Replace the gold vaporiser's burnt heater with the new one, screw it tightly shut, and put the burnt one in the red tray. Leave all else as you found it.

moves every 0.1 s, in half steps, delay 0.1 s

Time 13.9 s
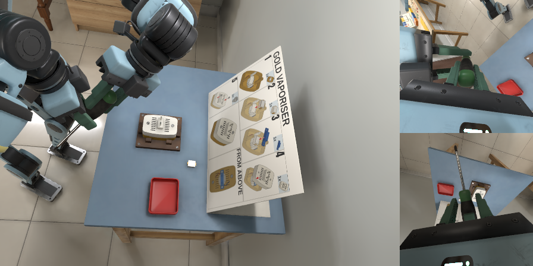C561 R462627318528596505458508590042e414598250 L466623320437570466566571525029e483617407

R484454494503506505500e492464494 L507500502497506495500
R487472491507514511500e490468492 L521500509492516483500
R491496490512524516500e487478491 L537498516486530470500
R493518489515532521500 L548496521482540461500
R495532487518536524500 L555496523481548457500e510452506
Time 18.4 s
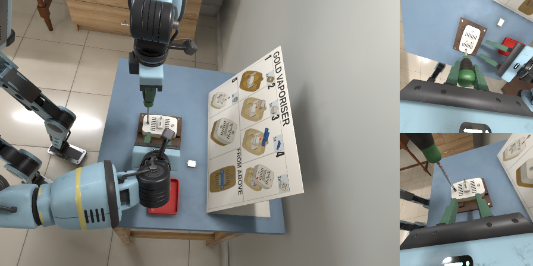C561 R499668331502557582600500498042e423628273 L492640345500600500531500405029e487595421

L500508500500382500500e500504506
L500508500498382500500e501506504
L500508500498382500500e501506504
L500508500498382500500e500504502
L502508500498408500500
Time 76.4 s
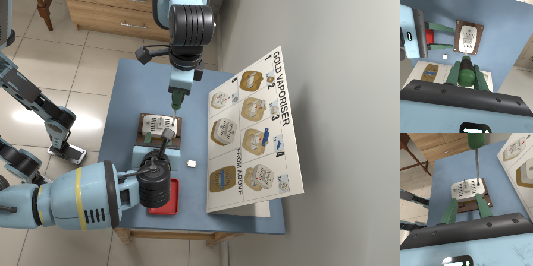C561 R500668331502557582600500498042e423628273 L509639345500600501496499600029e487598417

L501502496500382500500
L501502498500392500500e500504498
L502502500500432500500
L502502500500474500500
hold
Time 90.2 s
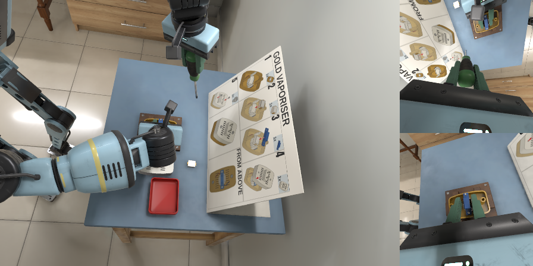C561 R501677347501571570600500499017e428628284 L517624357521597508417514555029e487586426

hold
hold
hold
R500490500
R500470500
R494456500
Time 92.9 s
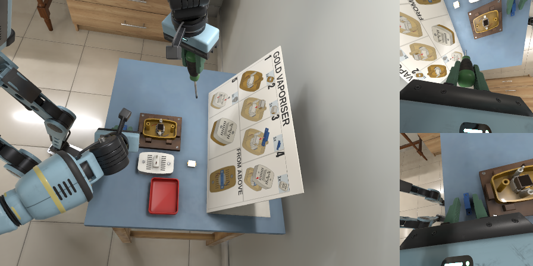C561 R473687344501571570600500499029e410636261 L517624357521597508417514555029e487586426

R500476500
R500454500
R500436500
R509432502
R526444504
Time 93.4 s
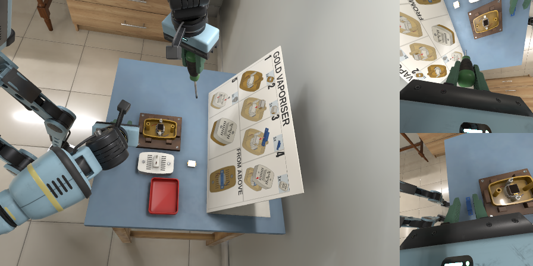C561 R473676344501571570600500499029e411632259 L517624357521597508417514555029e487586426

R551462506
R578484507
R593498510
R595504509
R580510507
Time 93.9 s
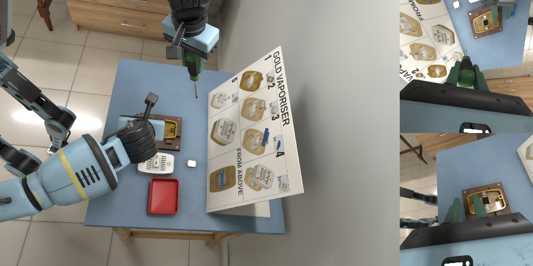C561 R491670346500571570600500499029e421627269 L517625357521597508417514555029e487586426

R549522504
R523534502
R506542500
R502538500
R500526498
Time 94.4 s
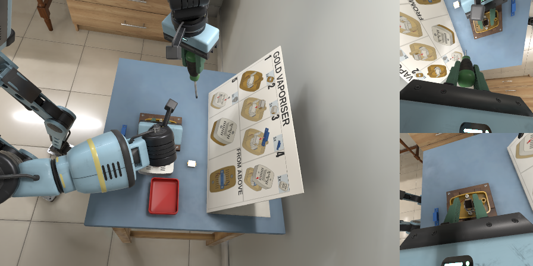C561 R500677347501571570600500499029e428627283 L517624357521597508417514555029e487586426

R500514500
hold
hold
hold
R500500500500500500484
hold
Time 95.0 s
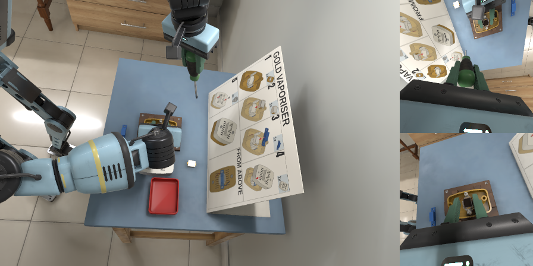C561 R500680347501571570600500499029e427629284 L517624357521597508417514555029e487586426

hold
hold
R500492500
R500472500
R501456498500502500500
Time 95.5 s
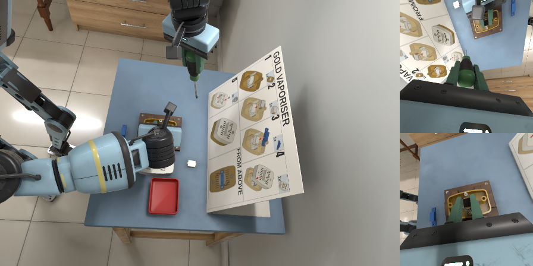C561 R500679347501571570600500499019e427629284 L517625357521597508417514555029e487586426

R501454489500506500500
R503464470500514500500
R509480438500530500500
R513494412500544500500
R512498400500550500500e450496414
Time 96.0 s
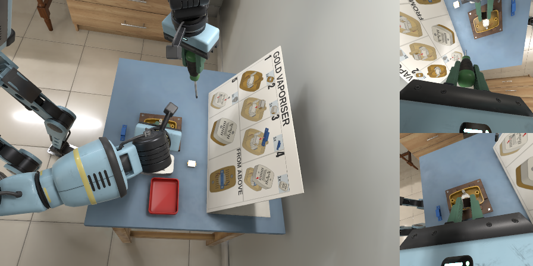C561 R502670337513572569598500482019e425625274 L517624357521597508417514555029e487586426

R512498400500550500500e450490422
R514498398500550500500
R514500398500550500500
R513498396500552500500
R511502403500548500500
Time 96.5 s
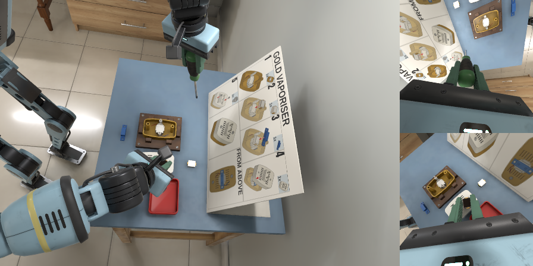C561 R506669310543571556580500439019e411623254 L517624357521597508417514555029e487586426

R508512418500542500500
R507522438500530500500
R504530468500516498500
R501532489
R500522500
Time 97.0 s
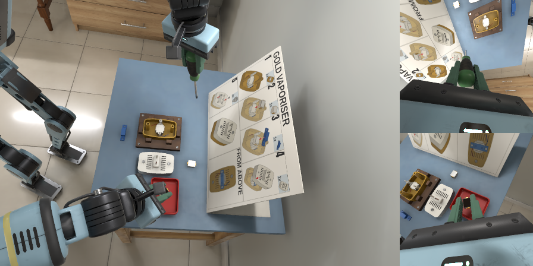C561 R507674294557571542560500420019e403623247 L517624357521597508417514555029e487586426

R500510500
hold
R500502500
hold
hold
R500512502
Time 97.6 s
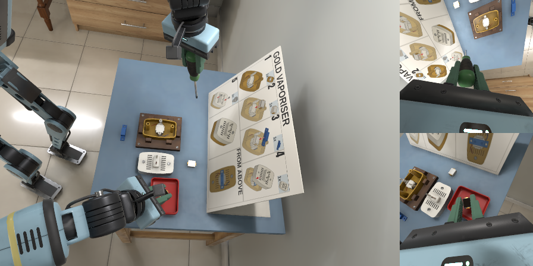C561 R507676294557571542560499420019e403625248 L517624357521597508417514555029e487586426

R502524501
R505534503
R506536500
R502530501
R500520500
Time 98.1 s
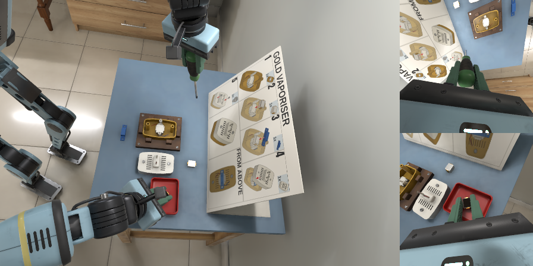C561 R508684294557571542560500420019e404628250 L517624357521597508417514555029e487586426

R500510500
hold
hold
R500504500500500502512
hold
hold
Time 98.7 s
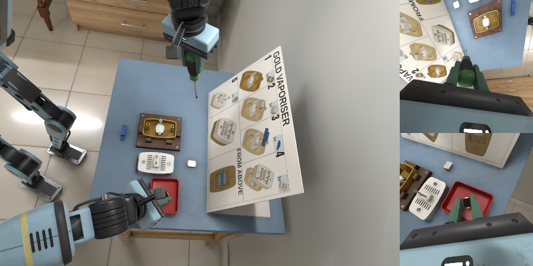C561 R508686294557571542560500420026e405629251 L517624357521597508417514555029e487586426

hold
R500496500
R500482500
R500466500
R500448500
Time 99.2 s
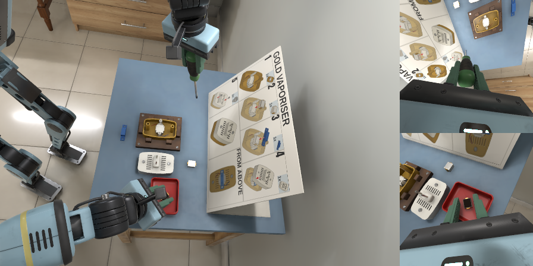C561 R508683294556571542560500420031e405629251 L517624357521597508417514555029e487586426

R500436502500504500500
R505440513500512500500
R511452528499522502500
R517466543499532502500
R521478550499540502500
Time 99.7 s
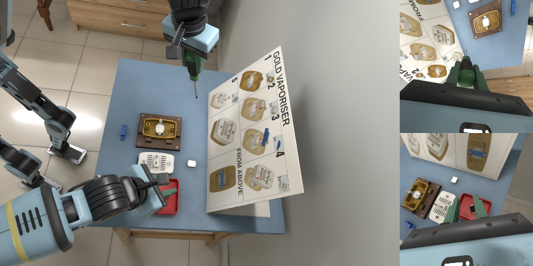C561 R510669298560572535550500413031e406621248 L517624357521597508417514555029e487586426

R522494554499544502500
R524506554499546502500
R523524552500544500500
R521536550500542500500
R517538543500536498500
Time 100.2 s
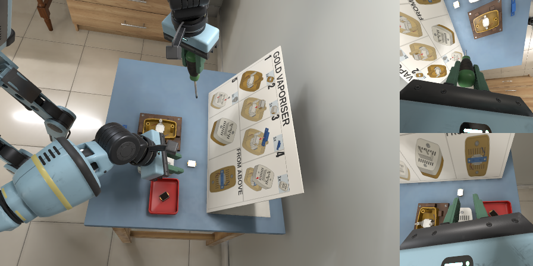C561 R516671312568573509513500401031e416624260 L517624357521597508417514555029e487586426

R513530536500528498500
R507522521500518500500
R505510511500510500500
hold
R500502502
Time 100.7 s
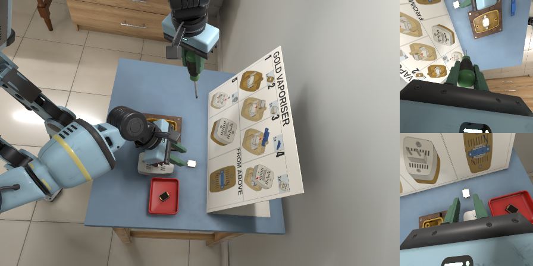C561 R519677319569573495494500400031e421631273 L517624357521597508417514555029e487586426

hold
hold
R510510500
R521522501
R531534501
R535538500
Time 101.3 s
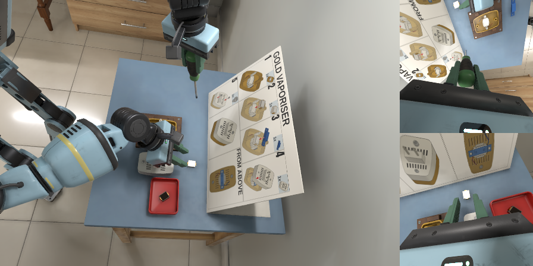C561 R521679319569573496494500400031e422631275 L517624357521597508417514555029e487586426

R531532499
R524524498
R514514499
hold
R500502500
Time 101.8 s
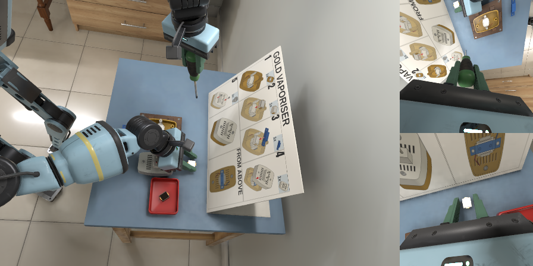C561 R528687319568573496494500400031e425633283 L517624357521597508417514555029e487586426

R500502500
hold
hold
R500500500500500500483
hold
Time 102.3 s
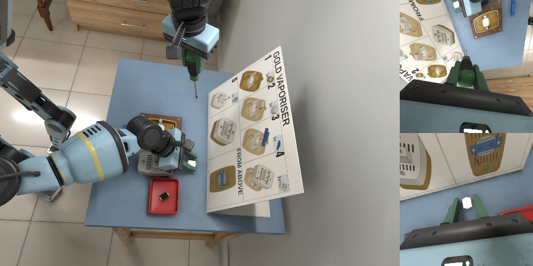C561 R528687319569573496494500400031e425633283 L517624357521597508417514555029e487586426

hold
hold
R494494500
R484482500500500500495
R472468503
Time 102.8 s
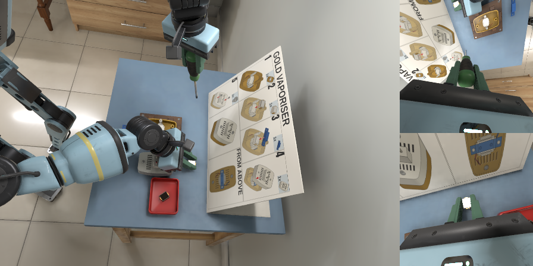C561 R527686319569573496494500400019e424633281 L517625357521597508417514555029e487586426

R462458505500498500500
R461454510500490500500
R467458515500478500500
R472462521500468502500
R478466526500458502500
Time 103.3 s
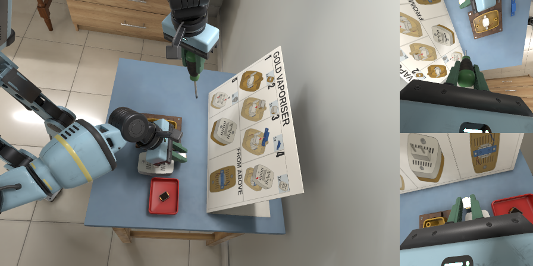C561 R519676321569572501502500400019e421631272 L517624357521597508417514555029e487586426

R481468530500454500500e496468466
R481470532500452500500e497464470
R481472532500450500500
R481474530502450500500
R479480530502452501500
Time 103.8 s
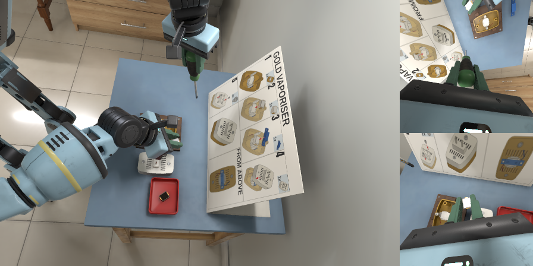C561 R513668329563573528542499409019e420623264 L517624357521597508417514555029e487586426

R481482530500452502500
R481486530500450500500
R481490530500450500500
R481494530500450500500
R482498529500450500500
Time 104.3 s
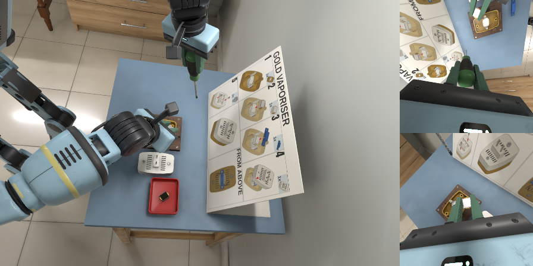C561 R508664337543573553578500437019e421619263 L517624357521597508417514555029e487586426

R482502527502450500500
R482504525502452500500
R483508525500454500500
R485510522498458500500
R486516518500464500500
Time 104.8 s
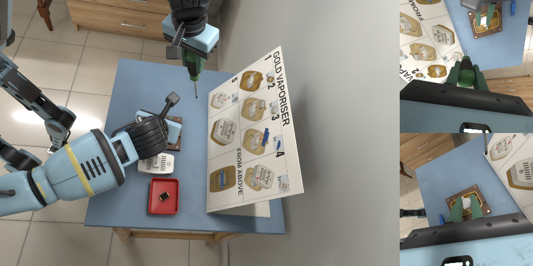C561 R503664344516572567597500477019e425622272 L517624357521597508417514555029e487586426

R491524513500474500500
R494532508500484500500
R497536503500492500500
R498536500
R500528500
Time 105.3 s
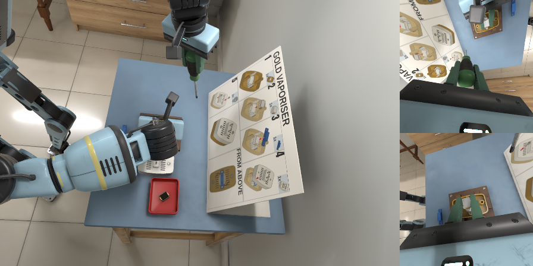C561 R501671347501572569600500498019e428624281 L517624357521597508417514555029e487586426

R500522500
R500514500
hold
R502502500
hold
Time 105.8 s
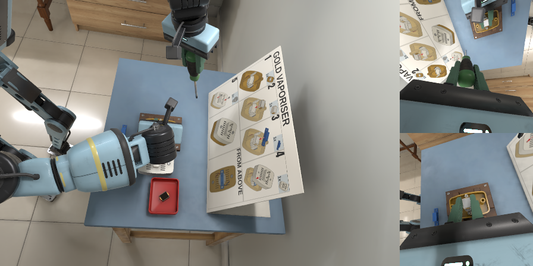C561 R501676347501572569600500498019e428626283 L517624357521597508417514555029e487586426

R500500500
hold
hold
R500502500500498500500
R498504500
R498510500500498500500
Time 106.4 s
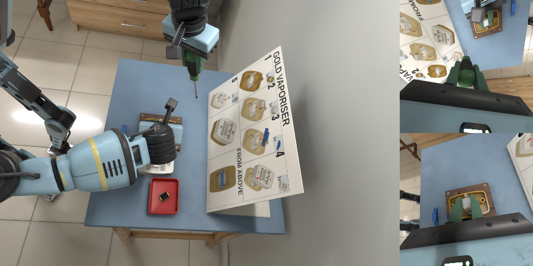C561 R501677347501573569600500499019e428626283 L517624357521597508417514555029e487586426

R500516500
R500518500
R500516500
R500514500
R500510500
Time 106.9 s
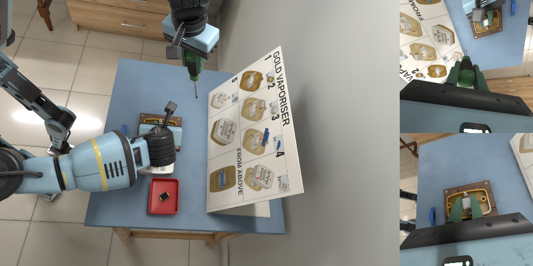C561 R501680347500572569600500500019e428628285 L517624357521597508417514555029e487586426

R500504500
R500502500
hold
hold
R500502500500500500512
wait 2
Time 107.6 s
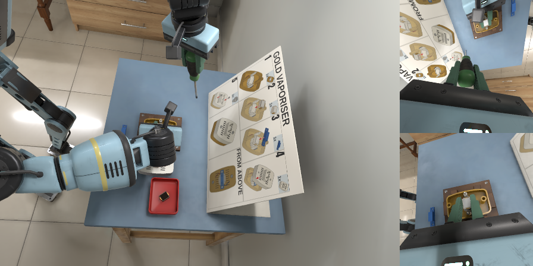C561 R501681347500573569600500499020e428628285 L517624357521597508417514555029e487586426

hold
R500496500
R500480500
R497462497
R481452490
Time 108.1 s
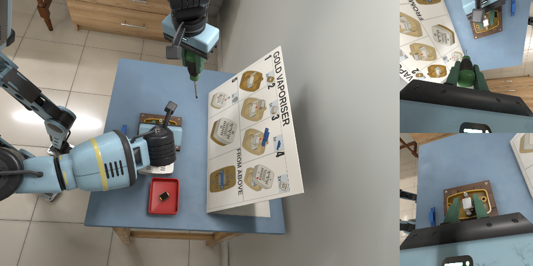C561 R501679347500573569600500499031e428627284 L517624357521597508417514555029e487586426

R463452482
R437470470
R419492463
R417516463502500501500
R426526467
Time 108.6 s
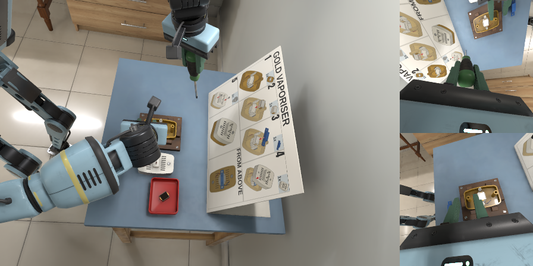C561 R488670341501573569600500499031e420626266 L517624357521597508417514555029e487586426

R440528474502500501500
R456522480
R472516488502500500500
R484510494
R493504498
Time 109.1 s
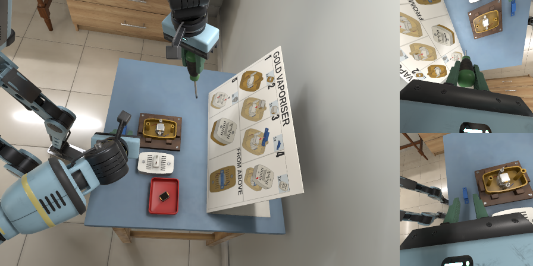C561 R474676335501572570600500499031e408631255 L517624357521597508417514555029e487586426

hold
hold
R499510511
R497522521
R495532530500502500500
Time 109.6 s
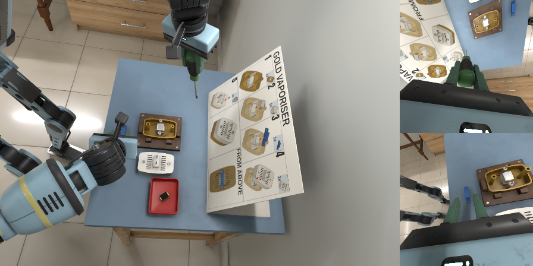C561 R473678336501571570600500499031e407632255 L517624357521597508417514555029e487586426

R496536534
R498534532
R500526525
R499514515
R501506504
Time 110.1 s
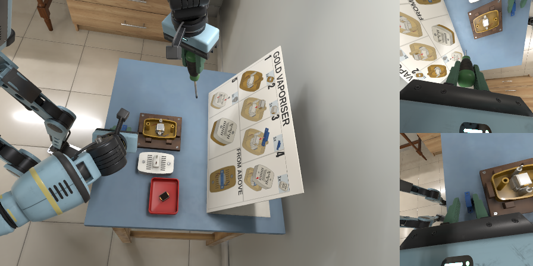C561 R472687344502571570600500498031e409637260 L517624357521597508417514555029e487586426

hold
R500500500
hold
hold
R500500500500500500469
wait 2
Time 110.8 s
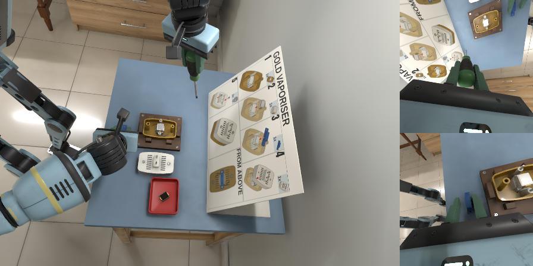C561 R472687344502571570600500498021e409637260 L517624357521597508417514555029e487586426

hold
R500498500e503492497
R500484500
R500464500
R500444500
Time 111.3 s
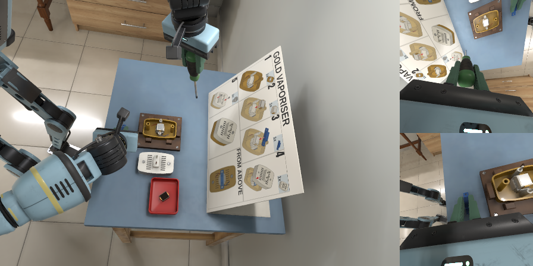C561 R472685344502571570600500498011e410635260 L517625357521597508417514555029e487586426

R504432499
R517438502
R536450505
R566470508
R587486509
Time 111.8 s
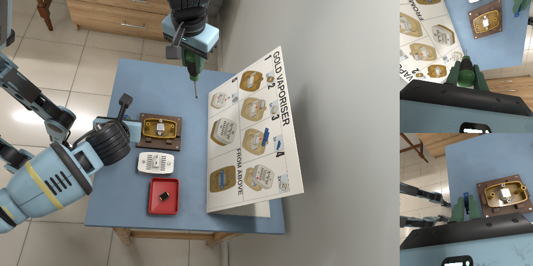C561 R476670344502571570600500498011e413628259 L517624357521597508417514555029e487586426

R597494509
R593498508
R567506506
R540514504
R519518501
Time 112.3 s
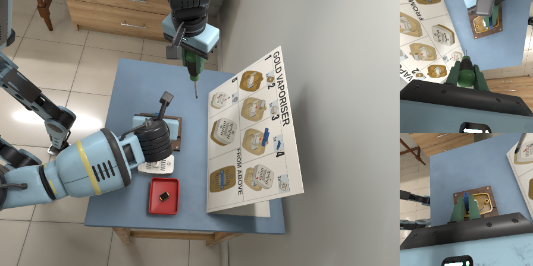C561 R498669346501571570600500498011e427624277 L517624357521597508417514555029e487586426

R506520500
R500518500
R498514500
R500508500
hold
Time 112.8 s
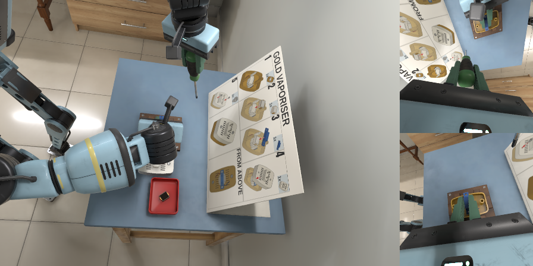C561 R501673346502571570600500498011e428626281 L517624357521597508417514555029e487586426

R500502500
hold
hold
hold
R500500498
R500504498
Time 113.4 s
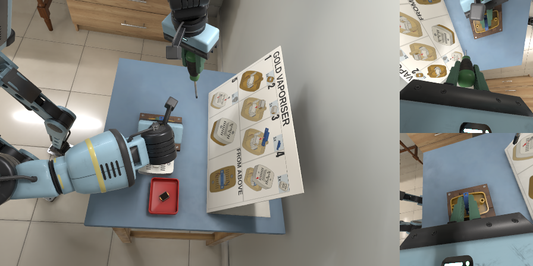C561 R501674346502571570600500498011e428626281 L517624357521597508417514555029e487586426

R500510500
R498516500
R498514500
R500512500
R500508500
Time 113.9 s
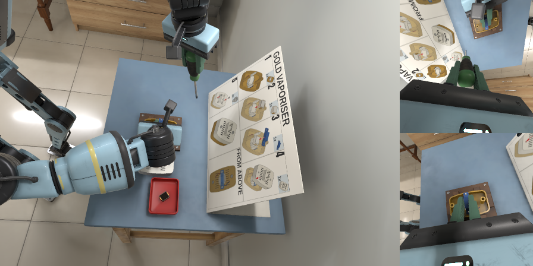C561 R501677346502571570600499498011e427627282 L517624357521597508417514555029e487586426

R500506500
hold
R500502500
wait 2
R500500498500498500522
hold
R500500500500500500500
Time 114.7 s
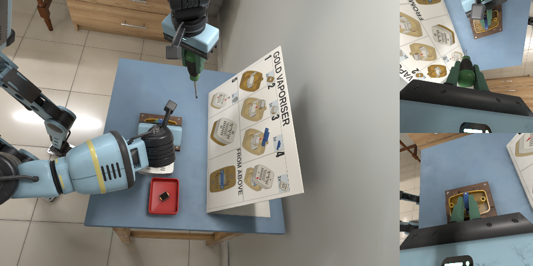C561 R501677346501571570600500498018e427628282 L517624357521597508417514555029e487586426

R500500502
R500490500
R500474500
R500458492
R501450479
